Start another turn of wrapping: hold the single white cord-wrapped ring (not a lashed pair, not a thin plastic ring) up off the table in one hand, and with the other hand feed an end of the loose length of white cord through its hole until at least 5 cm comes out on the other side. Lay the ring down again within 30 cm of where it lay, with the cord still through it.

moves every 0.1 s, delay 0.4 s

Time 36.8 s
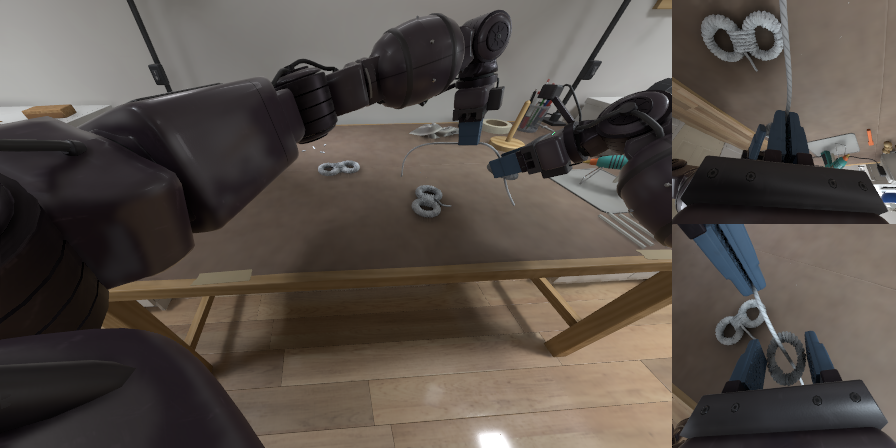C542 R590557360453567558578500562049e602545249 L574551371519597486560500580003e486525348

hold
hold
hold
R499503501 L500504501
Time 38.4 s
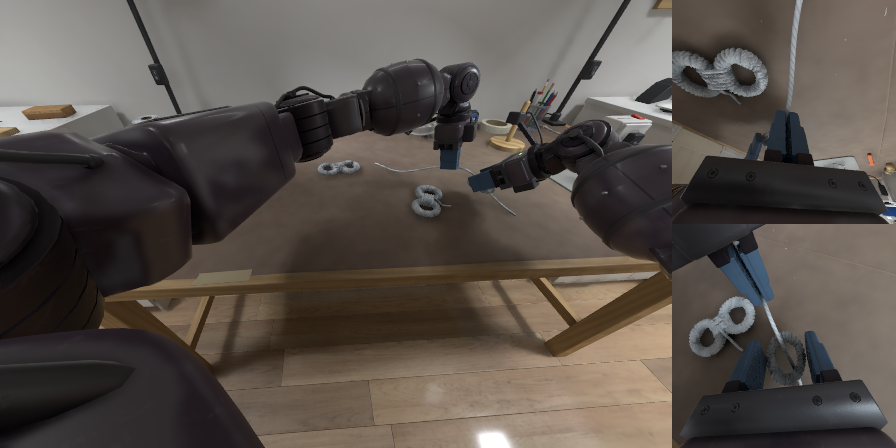C542 R586571367455570556578500563049e594547255 L571571378519597485560500580003e484534348

R500505501 L500507501
L500503501
hold
R500501500
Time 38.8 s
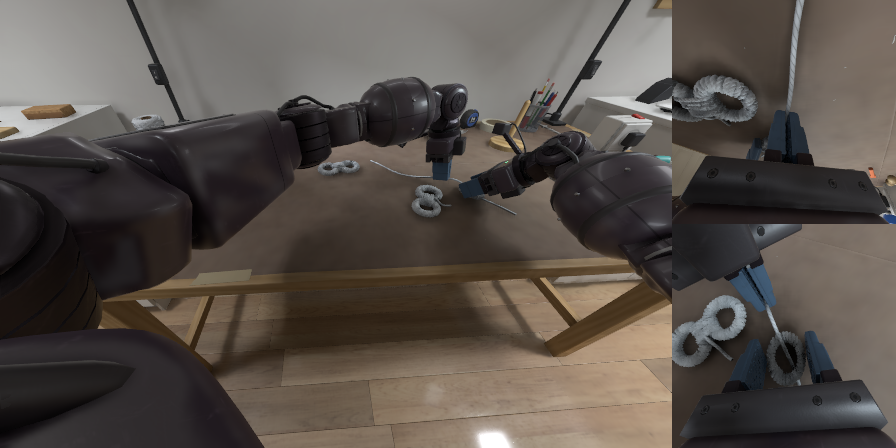C542 R585577370456571555578500563049e589547259 L570579380519597486560500580003e484537347

L500500500500499500500
hold
hold
R500500500500500500527 L500500500500500500525
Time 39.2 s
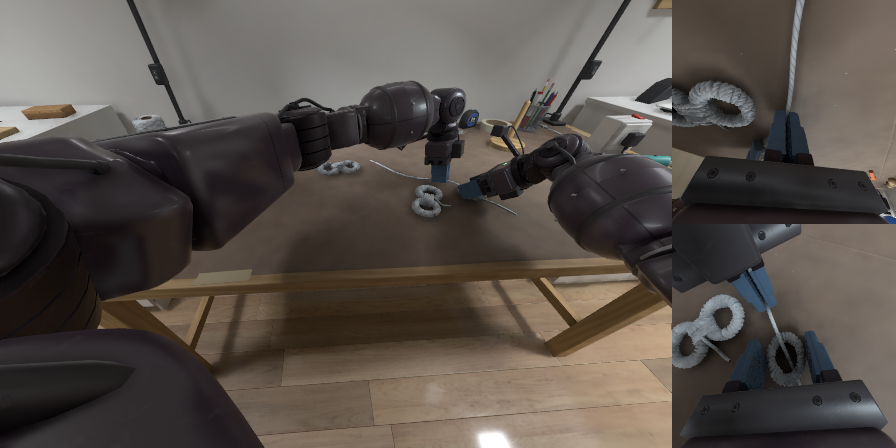C542 R585578370456571555578500563049e588547259 L570580380519597486560500580003e484538347

hold
hold
hold
hold
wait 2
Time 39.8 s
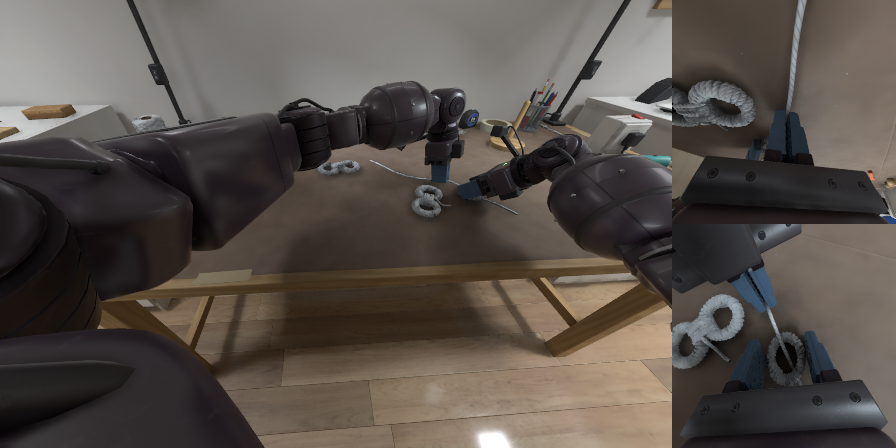C542 R585578370456571555578500563050e588547259 L570580380520597486559500581003e484538347

hold
hold
hold
hold
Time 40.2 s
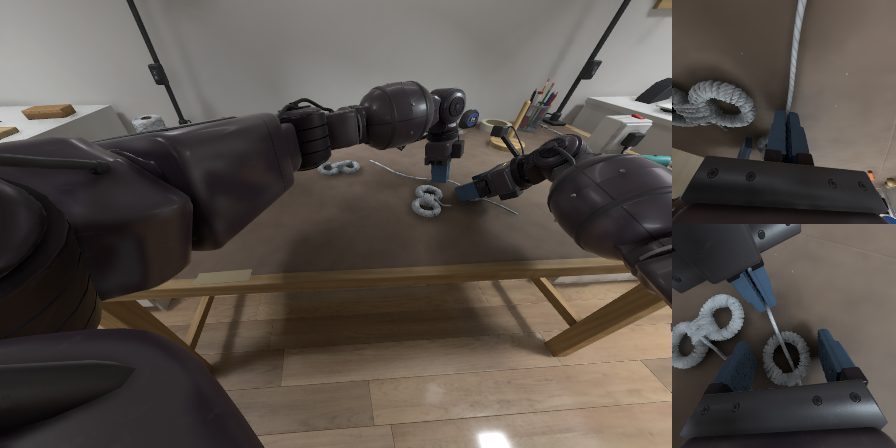C542 R585578370456571555578500563076e588547259 L570580380520597486559500581009e484538347

R501496499 L499496501
R501491499 L498491501
R503482497 L496483503
R505475494 L493476505
R510470489 L488470509
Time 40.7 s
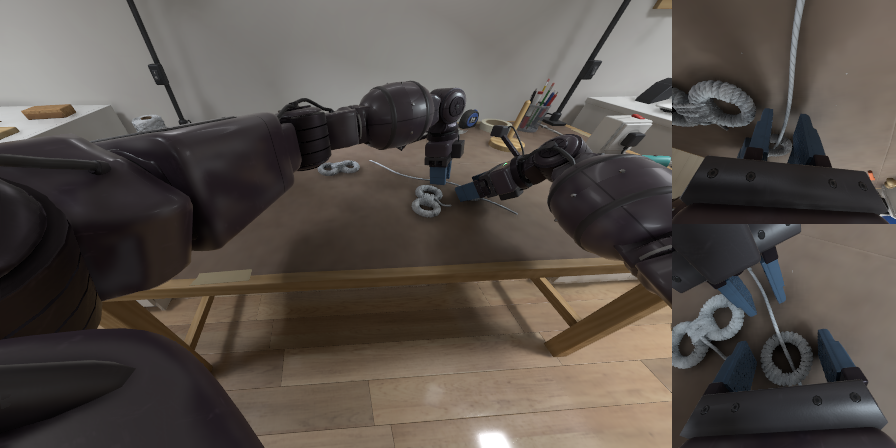C542 R585578370456571555578500563076e588547259 L570580380519597486559500581028e484537347

R513466485 L484466511
R515464482 L482465513
R515466482 L482466512
R511475486 L486474510
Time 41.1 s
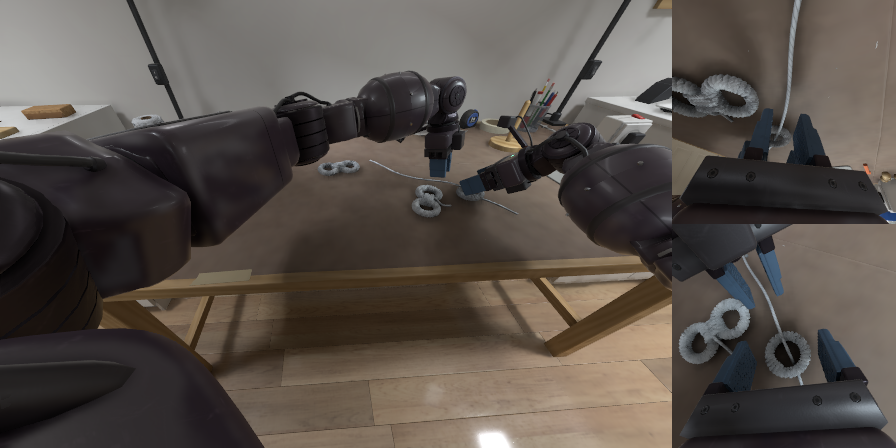C542 R587570368456571555578500562076e593544257 L568572382520597486559500581028e481533349

R507483491 L490484507
R504492496 L496493503e498493501
hold
hold
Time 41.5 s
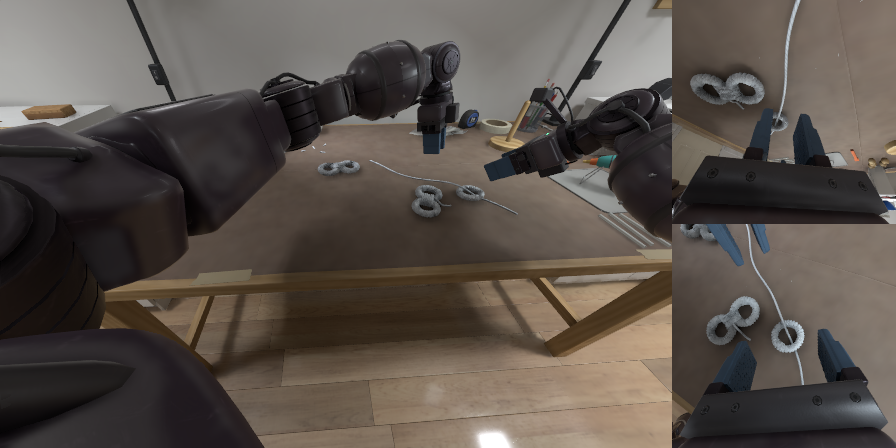C542 R592556361456571555578500562076e601541251 L561558387520597486559500581028e477527351

hold
hold
hold
hold
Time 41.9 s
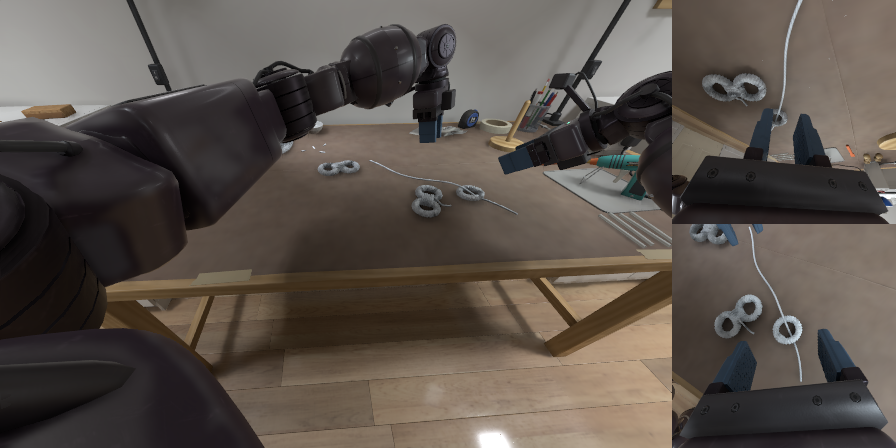C542 R594553359456571555578500562076e602540250 L559555388520597486559500581028e477526351

hold
hold
hold
hold
